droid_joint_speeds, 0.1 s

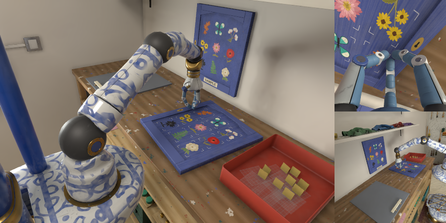R joints -16 55 12 59 -16 70 -55, 621 195 59, -1 -11 -99, 11 99 -11, 8, tips 0 -12 146, 10 7 147, -10 6 146. Torso joints 494. Base. Camera -29 -462 593, 51 68 -53, 81 -59 3

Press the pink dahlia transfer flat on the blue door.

[0.01, -0.18, 0.02, 0.02, 0.02, 0.16, -0.02, 0.94, 0.000, -0.015, 0.000, 0.000, 0.000, 0.000, -0.012, 0.001, 0.000, 0.002, 0.000, 0.000, 0.00]
